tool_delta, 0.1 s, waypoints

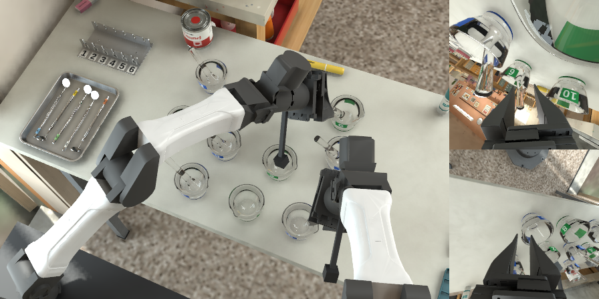R 111 969 313, -17 94 28, -93 -25 27, 25. L 139 974 563, 66 62 43, -75 50 44, 38. Camera 1041, -7 89 44, 100 7 0

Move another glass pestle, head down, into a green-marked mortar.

R477511470499499498499 L494501474503496501500
